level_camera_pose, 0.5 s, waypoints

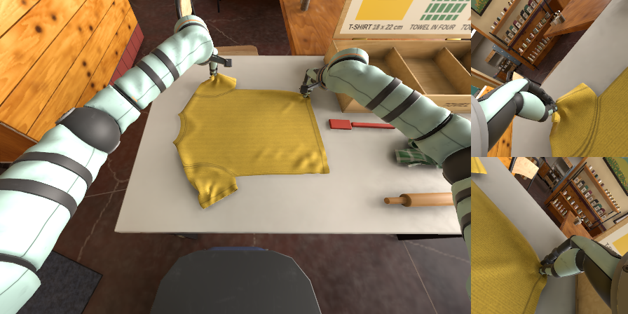R 233 428 465, 0 99 11, -1 -11 99, 0, tips 13 32 106, 18 43 106, 5 43 105. L -72 402 526, 0 100 8, -9 8 -99, 0, tips 15 -41 101, 16 -48 105, 3 -40 102. Base. Head 0 46. Camera 1213, 0 89 46, 100 0 0
R558607366500599511499489599000t500500500i500500500m500500500 L482601382500600508491508401000t500500500i500500500m500500500 B500500500 E500500

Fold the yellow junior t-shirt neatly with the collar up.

R558606364500598519499481598000t504535482i498479489m499490494 L482595375501599515493515401000t501480489i501519492m501503498
